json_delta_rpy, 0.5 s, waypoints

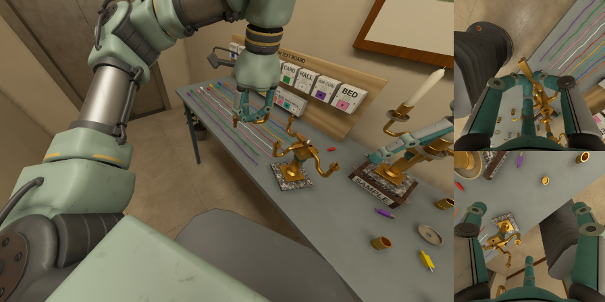R 406 -215 281, 1 -1 -100, -97 25 -1, 142, tips 0 -82 146, 71 41 147, -71 41 147. L 407 134 280, 7 8 -99, 79 61 10, 5, tips 0 15 146, 6 -6 143, -5 -6 143. Base. Camera 92 39 498, 61 30 -73, 44 -90 0

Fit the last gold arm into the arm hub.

{"right": {"position": {"x": 5.3, "y": -6.4, "z": -3.3}, "rotation": {"roll": 0.3, "pitch": 0.3, "yaw": 0.0}, "thumb": {"thumb_x": 0.0, "thumb_y": -0.4, "thumb_z": 0.6}, "index": {"index_x": 0.1, "index_y": 0.3, "index_z": -0.4}, "middle": {"middle_x": 0.0, "middle_y": -0.3, "middle_z": -0.3}}, "left": {"position": {"x": 5.2, "y": -6.1, "z": -1.4}, "rotation": {"roll": 0.6, "pitch": 0.2, "yaw": 0.0}, "thumb": {"thumb_x": 0.0, "thumb_y": -20.4, "thumb_z": -11.7}, "index": {"index_x": -17.0, "index_y": 13.0, "index_z": -14.0}, "middle": {"middle_x": 15.9, "middle_y": 13.2, "middle_z": -13.7}}, "base": {"forward": 48.7, "left": -30.1, "turn_left": -12.4}}
